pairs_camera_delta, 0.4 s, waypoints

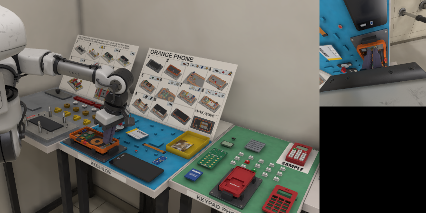R -173 108 1011, -26 82 51, -59 29 -75, 5. Base. Camera 550, 3 -92 -39

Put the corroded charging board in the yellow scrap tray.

position x=-7 y=+8 z=+9 rotation rx=-0.1 ry=+0.0 rz=+0.0 grip=+2
